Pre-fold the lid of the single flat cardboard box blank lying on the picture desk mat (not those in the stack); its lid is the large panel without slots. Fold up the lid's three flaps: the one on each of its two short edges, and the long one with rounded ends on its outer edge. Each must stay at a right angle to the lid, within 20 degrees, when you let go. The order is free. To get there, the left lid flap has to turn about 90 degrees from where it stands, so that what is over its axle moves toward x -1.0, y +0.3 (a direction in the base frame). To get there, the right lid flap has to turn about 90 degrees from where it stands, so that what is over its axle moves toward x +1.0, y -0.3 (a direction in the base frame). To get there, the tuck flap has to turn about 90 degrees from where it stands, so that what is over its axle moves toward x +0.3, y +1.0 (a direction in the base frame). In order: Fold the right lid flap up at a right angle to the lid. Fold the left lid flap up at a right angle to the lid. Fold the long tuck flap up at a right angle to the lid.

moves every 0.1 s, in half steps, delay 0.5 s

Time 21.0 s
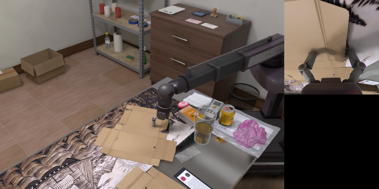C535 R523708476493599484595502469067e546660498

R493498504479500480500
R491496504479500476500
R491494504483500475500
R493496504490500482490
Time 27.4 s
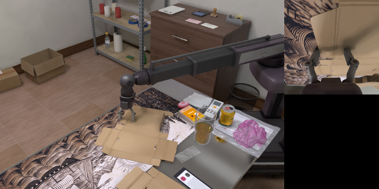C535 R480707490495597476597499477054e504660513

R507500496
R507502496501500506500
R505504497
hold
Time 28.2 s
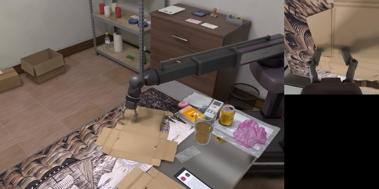C535 R483706489477594477596518478048e515660513

hold
hold
hold
hold
R498502500500500500500
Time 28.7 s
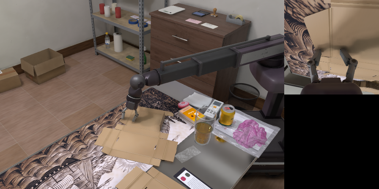C535 R483706489476594477596518478048e516660513

hold
hold
hold
R496502501500500502511
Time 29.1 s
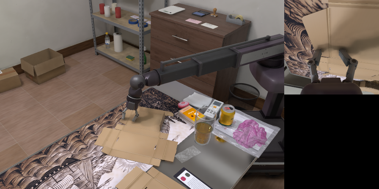C535 R484706489478595477596517478047e516660513

hold
hold
hold
R500500500500500500510
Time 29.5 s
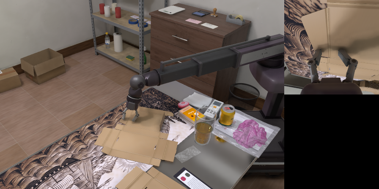C535 R484706489478595477596517478046e516660513

R492502500496500493500
R484502499495500485500
R484506501500500482500
R492508500508502482500
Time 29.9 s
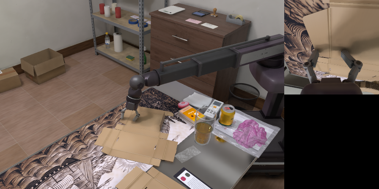C535 R483707489478595477596517478058e516660513

R500506498512502481500
R502506498515500483500
R500504500510500490500
hold
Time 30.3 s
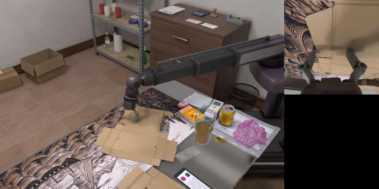C535 R481707489485596475597510478070e511660513

hold
R506498501492500500486
R512496500484500501483
R510498500492500502500
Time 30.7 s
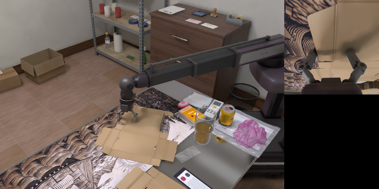C535 R481709489498599485597499478070e503660508

R508502498502500502500
R504504499506500507500
R506504499502500512500
R506502499498500519500
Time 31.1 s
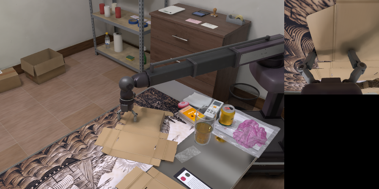C535 R481708489498598481597498478069e504660509

R508500498496500521490
R508498498496500521500
R508498498501498522500
R508498498503500522500
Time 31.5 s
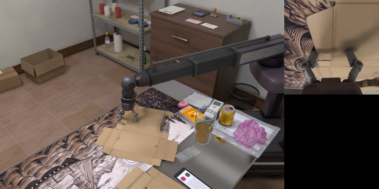C535 R482707489493598481597502477063e506660511

R508500498504500518500
R506502499502500512500
R506502499
hold
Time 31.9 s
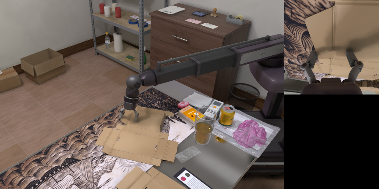C535 R482706489482596477597513477063e511660512

hold
R498504498500500500500
hold
hold
